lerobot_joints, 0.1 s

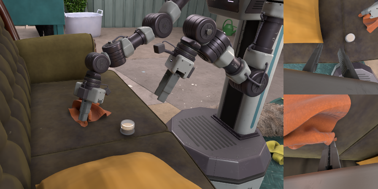R joints 43 -15 -2 29 -1 -52 155, 669 10 428, 32 23 -92, -59 81 0, 2. L joints 3 1 0 129 0 -105 -20, 469 215 605, 46 1 -89, -30 -94 -16, 47. Torso joints 477. Camera 781 780 926, -37 -82 -44, -92 38 7
{"right_j1.pos": 43.2, "right_j2.pos": -14.6, "right_j3.pos": -2.5, "right_j4.pos": 28.6, "right_j5.pos": -1.3, "right_j6.pos": -51.9, "right_j7.pos": 155.1, "right_grip.pos": 2, "left_j1.pos": 3.3, "left_j2.pos": 0.5, "left_j3.pos": 0.3, "left_j4.pos": 129.0, "left_j5.pos": 0.1, "left_j6.pos": -104.9, "left_j7.pos": -20.3, "left_grip.pos": 45, "t1.pos": 477.1}

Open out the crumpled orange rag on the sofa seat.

{"right_j1.pos": 43.1, "right_j2.pos": -14.8, "right_j3.pos": -2.1, "right_j4.pos": 28.5, "right_j5.pos": -0.8, "right_j6.pos": -51.6, "right_j7.pos": 154.4, "right_grip.pos": 5, "left_j1.pos": 3.0, "left_j2.pos": 0.6, "left_j3.pos": 0.1, "left_j4.pos": 128.7, "left_j5.pos": 0.1, "left_j6.pos": -104.4, "left_j7.pos": -20.0, "left_grip.pos": 45, "t1.pos": 504.7}
